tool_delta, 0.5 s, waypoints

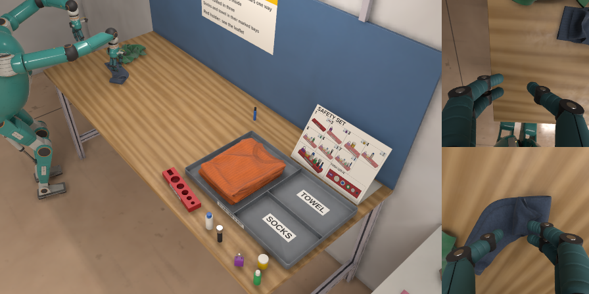R -662 1409 2281, -1 100 1, -30 1 -95, 36, tips 0 -27 146, 12 26 147, -12 26 147. L -935 1327 2491, -1 100 0, 63 1 -78, 35, tips 0 27 146, 12 -26 147, -12 -25 147. Base. Camera 1488, -1 68 74, 100 1 0

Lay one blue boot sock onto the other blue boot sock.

R502511501505500501498t500501500i500500500m500499500 L500500500500500500501t500500500i500500500m500501500
